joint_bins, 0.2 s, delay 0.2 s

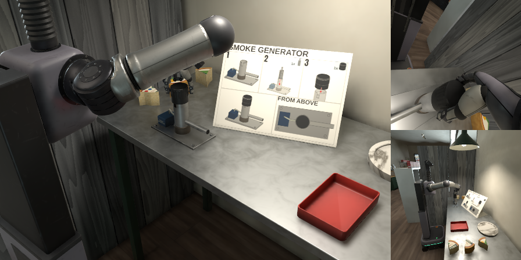R joints 114 38 54 95 147 60 97, 451 -50 1014, 0 -2 -100, -39 92 -2, 65, tips 13 0 105, 20 78 106, 5 78 105, -8 34 55. Torso joints 833. Base. Camera -402 -821 1563, 65 55 -52, 62 -79 -5

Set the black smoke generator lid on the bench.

141 126 115 139 122 108 155 206 128 128 128 128 128 128 128 128 128 128 128 128 128 128 128 128
